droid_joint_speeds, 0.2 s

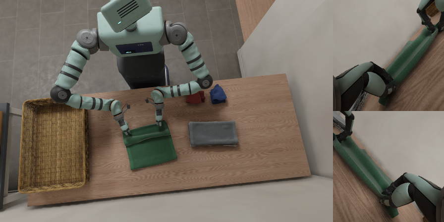R joints 89 52 -116 113 5 -71 146, 542 -117 18, 47 14 -87, 84 25 49, 2, tips 13 29 105, 18 43 106, 3 43 106. L joints 59 42 -80 117 20 -102 128, 505 81 16, 48 -1 -88, -88 2 -48, 2, tips 14 -34 102, 18 -49 105, 4 -49 104. Torso joints 212. Base. Camera 659 128 1186, -20 1 -98, 10 99 -1

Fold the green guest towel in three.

[0.00, 0.00, 0.00, 0.00, 0.00, 0.00, 0.00, 1.00, 0.002, 0.020, -0.011, 0.000, -0.010, -0.006, 0.000, -0.006, -0.003, 0.00, 0.00, 0.00, 0.00, 0.00, 0.00, 0.00, 1.00, 0.001, -0.007, -0.003, -0.003, 0.007, -0.002, -0.002, 0.007, 0.001, 0.000, 0.000, 0.000, 0.00]
